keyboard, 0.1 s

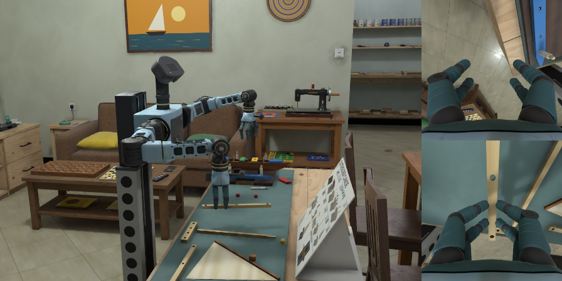R 25 600 1527, 0 100 -1, 4 -1 -100, 9, tips 19 -11 130, 19 14 131, -19 13 131, -19 -12 130. L 201 528 2352, 0 100 0, -56 0 -83, 70, tips 19 43 132, 19 -44 132, -19 -42 131, -19 43 131. Base. Camera 687, 0 23 97, 100 2 0

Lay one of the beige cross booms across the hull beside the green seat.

R> d3 r4 w28 q4 x9 L> x1
